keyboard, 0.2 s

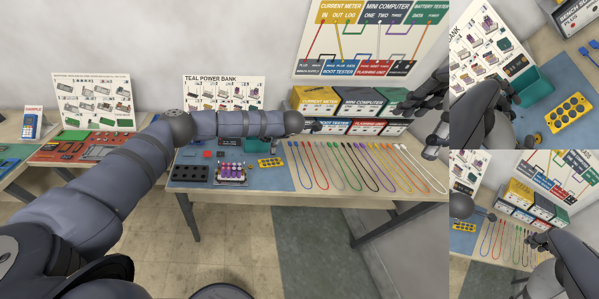R 316 177 223, 0 100 0, 34 0 94, 96, tips 15 -12 123, 21 106 124, 4 106 125, -13 107 122, -28 104 102. L 177 483 491, -7 100 0, 9 0 -100, 34, tips 15 -13 110, 15 -80 111, 7 -44 74, -10 -40 66, -21 -40 59. Base. Camera 616, 0 71 70, 100 0 0

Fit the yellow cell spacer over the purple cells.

L> d24 f36 w15 k1 q2 little 0 1 0
